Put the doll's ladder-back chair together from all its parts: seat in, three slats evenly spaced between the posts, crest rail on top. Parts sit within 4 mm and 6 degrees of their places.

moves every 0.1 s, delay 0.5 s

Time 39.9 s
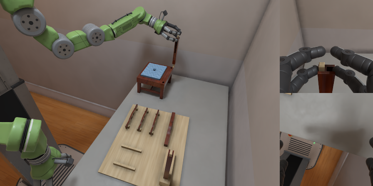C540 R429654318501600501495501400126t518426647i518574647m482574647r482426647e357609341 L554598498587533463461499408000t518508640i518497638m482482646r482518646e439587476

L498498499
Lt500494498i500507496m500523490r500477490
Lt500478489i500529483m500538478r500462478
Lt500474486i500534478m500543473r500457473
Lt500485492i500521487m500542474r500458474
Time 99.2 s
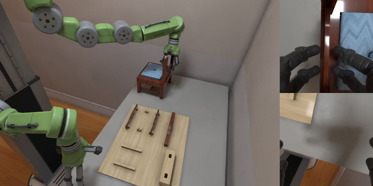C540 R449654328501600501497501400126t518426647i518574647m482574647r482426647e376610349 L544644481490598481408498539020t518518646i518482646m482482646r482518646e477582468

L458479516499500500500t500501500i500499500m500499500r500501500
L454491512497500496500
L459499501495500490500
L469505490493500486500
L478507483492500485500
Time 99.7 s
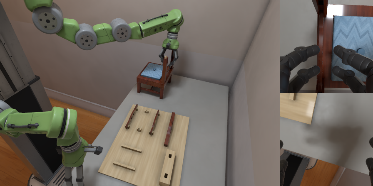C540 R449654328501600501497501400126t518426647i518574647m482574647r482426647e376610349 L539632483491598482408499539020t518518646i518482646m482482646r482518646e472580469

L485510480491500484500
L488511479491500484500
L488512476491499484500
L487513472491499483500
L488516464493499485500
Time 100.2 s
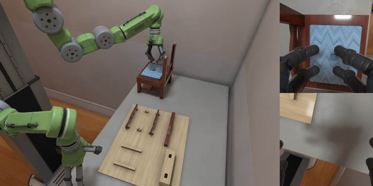C540 R448654328501600501497501400126t518426647i518574647m482574647r482426647e376610349 L522632482510596474410520538022t518519647i518481646m482482646r482519646e449592466

L490519456495499490500
L494520451
L497521449499499501500
L500520449501499506500
L501520449503499511500
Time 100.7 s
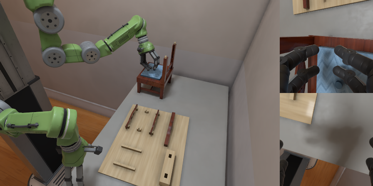C540 R449654328501600501497501400126t518426647i518574647m482574647r482426647e377610349 L517638468538584462419550531022t518519647i518481646m482481646r482519646e429610458

L503518450505499514500
L504518450506499516500
L505517450507499516500
L506517450507499517500
L506517452507499516500
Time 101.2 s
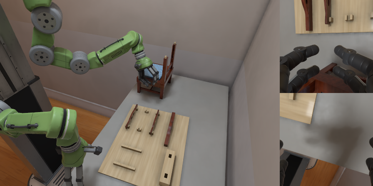C540 R449654328501600501497501400126t518426647i518574647m482574647r482426647e377610349 L517649442534586463416546530022t518519647i518481646m482481646r482519646e423616449

L505516455506499515500
L503512464505499512500
L502508474503499509500
L500504486
L499501495500500501500
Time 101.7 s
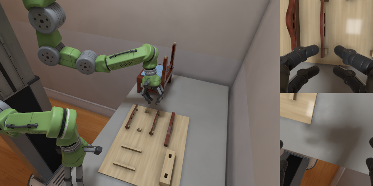C540 R449654328501600501497501400126t518426647i518574647m482574647r482426647e376610349 L519659417507597475406515532022t518519647i518481646m482481646r482519646e439609440

hold
hold
hold
hold
hold
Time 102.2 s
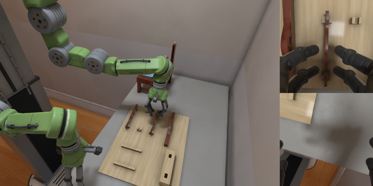C540 R449654328501600501497501400126t518426647i518574647m482574647r482426647e376610349 L521664405494598480405500531022t518519647i518481646m482481646r482519646e449605434

L500500501
L500500501
hold
hold
L499506500
L499515500t500498500i500502500m500501500r500498500
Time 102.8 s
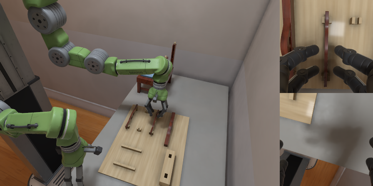C540 R449654328501600501497501400126t518426647i518574647m482574647r482426647e376610349 L521664405494598480405500531022t518519647i518481646m482481646r482519646e449605434

L499523499t500496499i500505499m500504499r500495499
L499525500t500498500i500502500m500501500r500499500
L498523500t500496499i500506499m500505499r500495499
L499517500t500491497i500513495m500513496r500487496
Re501499500 L499509500t500497501i500503501m500503501r500497501e501507499
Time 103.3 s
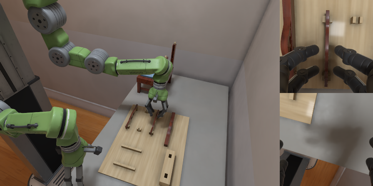C540 R449654328501600501497501400126t518426647i518574647m482574647r482426647e376610349 L521666406494598480405500532022t518519647i518481646m482481646r482519646e449606434

L499504500t500498502i500501502m500501502r500499502
Lt500497499i500505499m500504499r500494498
Lt500482491i500526486m500525487r500474486
Lt500472483i500539473m500539474r500461473
Lt500472483i500539472m500539473r500460472
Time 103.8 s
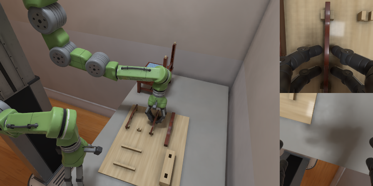C540 R449654328501600501497501400126t518426647i518574647m482574647r482426647e376609349 L521677405493598480405500531004t518511645i518490644m482490644r482510644e449610434

Lm500538473
hold
hold
L498498500
hold
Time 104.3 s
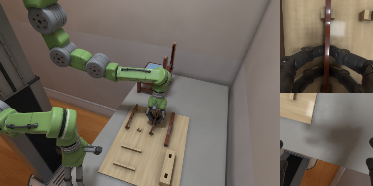C540 R449654328501600501497501400126t518426647i518574647m482574647r482426647e376609349 L521678405494598480405500531000t518508645i518492645m482492644r482509645e449611434

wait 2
L499491500
L500481501
L502470504499500499500
L504463509499500497500
L507456515498501494500
L510452519497501492500
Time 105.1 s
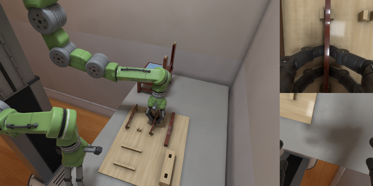C540 R449654328501600501497501400126t518426647i518574647m482574647r482426647e376609349 L521677405494598480405500531000t518508645i518492645m482492645r482508645e449610434

L511451521496501491500
L511452521496501491500
Re501499500 L512451521496501491500e502489510
L512451521497501491500e503488510
L512451522497501491500e505485510
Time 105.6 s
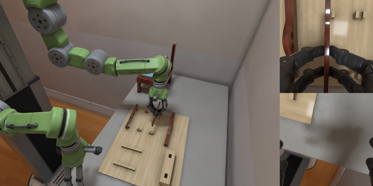C540 R449654328501600501497501400126t518426647i518574647m482574647r482426647e376609349 L523660410500598478406507532000t518508645i518492645m482492644r482508645e447605437

L512452522496501491500e506485511
L512453523496501491500
L511454525497501491500
L511455528497501492500
L511456531497501492500
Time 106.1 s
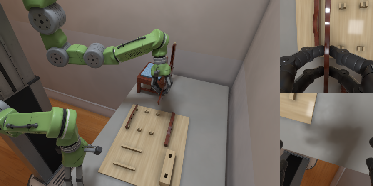C540 R449654328501600501498501400126t518426647i518574647m482574647r482426647e376609349 L530634420516594471409525532000t518508645i518492645m482492644r482508645e447598442

L511460535497501492500
L510465539498501493500
L508474545499501495500
L506483549499501497500
L504494552500501499500
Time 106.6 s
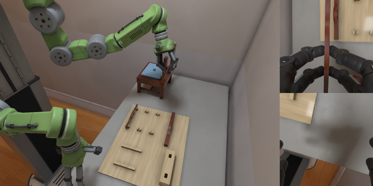C540 R449654328501600501497501400126t518426647i518574647m482574647r482426647e376609350 L537610434530589465415541532000t518508645i518492645m482492644r482508645e451589450

L502503552501501501500
L501508549502501502500e509495524
L500509544502501502500e508497522
L499511535e506499517
L499513525502500501500e503502512
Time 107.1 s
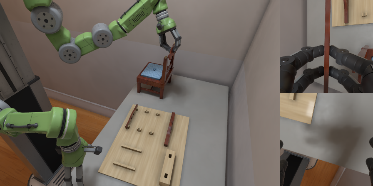C540 R449654328501600501497501400126t518426647i518574647m482574647r482426647e376609349 L542597456537585462419550532000t518508645i518492645m482492644r482508645e455580462

Re501499500 L499513513e502508506
L499510504
L498506500
L498502499
hold
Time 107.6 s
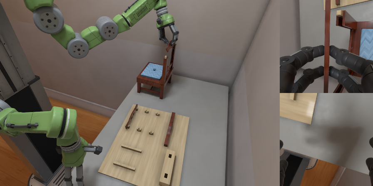C540 R449654328501600501497501400126t518426647i518574647m482574647r482426647e376609349 L543602479533586462418546535000t518508645i518492645m482492644r482508645e458579472

hold
hold
hold
L498498498
hold
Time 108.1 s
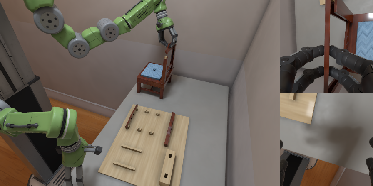C540 R449654328501600501497501400126t518426647i518574647m482574647r482426647e376609349 L543606482533587464418546535000t518508645i518492645m482492644r482508645e458581472

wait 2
L499504499500500501500
L499508499501500502500
L499509499
L499506500
L498504500501500501500
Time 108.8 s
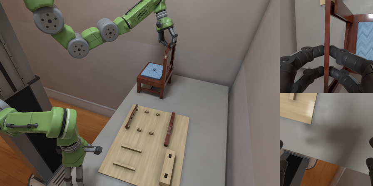C540 R449654328501600501497501400126t518426647i518574647m482574647r482426647e376609349 L543606481533587464418546535000t518508645i518492645m482492644r482508645e458581472

L497501500502500503500
L497500500502500505500
L498499500503500506500
L499499500504500507500
L499499499504500508500
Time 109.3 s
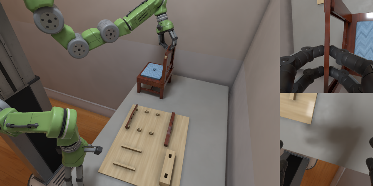C540 R449654328501600501497501400126t518426647i518574647m482574647r482426647e376609349 L543610481531588465417543536000t518508645i518492645m482492644r482508645e459582472

L499499498504500510500
L500499499505500511500
L500499499506500511500
L500499499506500511500
L500500499505500509500
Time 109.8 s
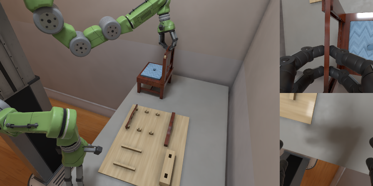C540 R449654328501600501497501400126t518426647i518574647m482574647r482426647e376609349 L543611481520593469413531538000t518508645i518492645m482492644r482508645e463577471

L500500498504500508500e515490497
L500501498503499507500
L501501498503499507500
L501503498503500505500
L502504498503500503500
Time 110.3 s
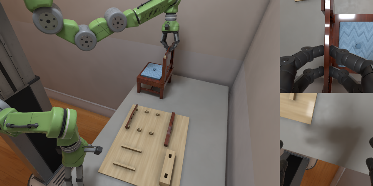C540 R449654328501600501497501400126t518426647i518574647m482574647r482426647e376609350 L543611481501597477409511540000t518508645i518492645m482492644r482508645e471566469

L500503498
hold
L498499499
hold
hold
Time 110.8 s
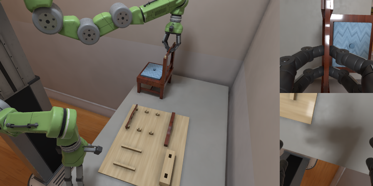C540 R449654328501600501498501400126t518426647i518574647m482574647r482426647e376609350 L544613481491598482408498539000t518508645i518492645m482492644r482508645e477562468

L498504499502500499500
L498508499504500498500
L498511499505500498500
L498510499505500498500
L498509499
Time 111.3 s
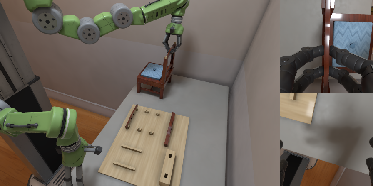C540 R449654328501600501497501400126t518426647i518574647m482574647r482426647e376609350 L545613481491598483408498539000t518508645i518492645m482492644r482508645e477562468

L498508499502500499500
L498506498
L497505497
L497504497
L497507498499500500500
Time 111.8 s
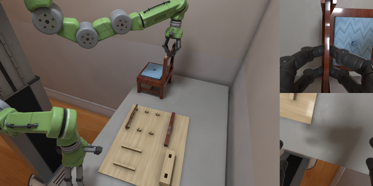C540 R449654328501600501497501400126t518426647i518574647m482574647r482426647e376609350 L545619481493599490408498539000t518508645i518492645m482492644r482508645e476570466

L498511499497500501500
L499515500496500502500
L499517501495500502500
L499517501495500502500
L499513501
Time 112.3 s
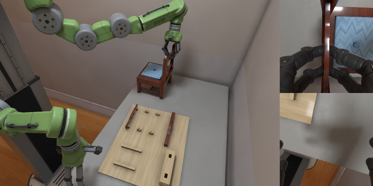C540 R449654328501600501498501400126t518426647i518574647m482574647r482426647e376609350 L544622480494599490408498539000t518508645i518492645m482492645r482508645e475573465

L499508500
L498504499
hold
hold
Lt500479488i500531481m500530481r500469481
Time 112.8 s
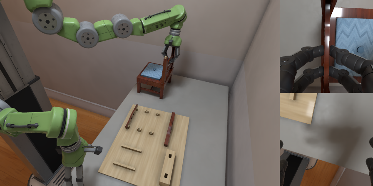C540 R449654328501600501497501400126t518426647i518574647m482574647r482426647e376609349 L545631481490598483408497539000t518508645i518492645m482492644r482508645e477574468

Lt500493496i500512495m500511495r500489495
Lt500501500i500500501m500500501r500500501
Lt500501500i500499500m500499500r500501500
Lt500501500i500498500m500499500r500501500
Lt500501499i500498499m500498499r500501499
Lt500504500i500495500m500495500r500505500
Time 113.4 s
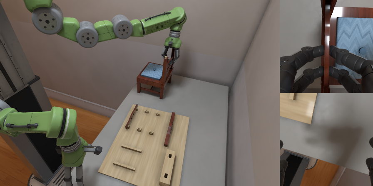C540 R449654328501600501497501400126t518426647i518574647m482574647r482426647e376609349 L545632480490598483408498539000t518508645i518492645m482492645r482508645e477576468

Lt500506500i500494500m500493500r500507500
Lt500505501i500494501m500494501
Lr500503501
L498497500
L498490500m500499501
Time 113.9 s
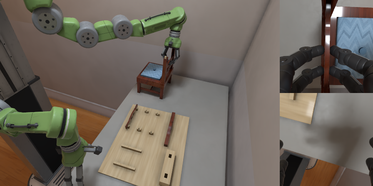C540 R449654328501600501497501400126t518426647i518574647m482574647r482426647e376609350 L545632480490598483408498539008t518512645i518488645m482488645r482512646e477576468

L498480500
L498465499e502480500
L497455499499500499500t500502500i500498500m500499500r500501500e503475501
Re502502499 L495456499497500495500
L491465500495500491500
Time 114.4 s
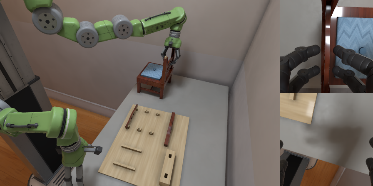C540 R449654328501600501497501400126t518426647i518574647m482574647r482426647e376609350 L545631481490598483408498539019t518517646i518483646m482482646r482518647e477575468

L488481501493500487500
L487491502492500484500
L486500501492500483500
L486503501492500483500
L485506499491500483500
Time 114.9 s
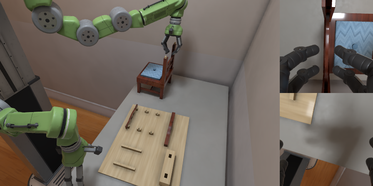C540 R449654328501600501497501400126t518426647i518574647m482574647r482426647e376609350 L544612480497598480408506539022t518519646i518481646m482481647r482519647e473567469

L482509495491500483500
L476516486492500485500
L470523476494499488500
L467528468
L468530463499499501500
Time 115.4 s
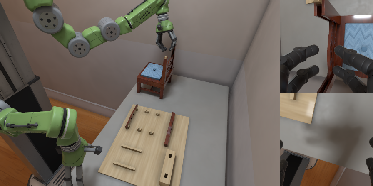C540 R449654328501600501497501400126t518426647i518574647m482574647r482426647e376609349 L538611481527591467415538536023t518519646i518481646m482481647r482519647e457583470

L470531461501499506500
L472531461502499508500
L473530461503499510500
Re500499500 L473530460503499511500e482512481
L473530460504500512500e483509483
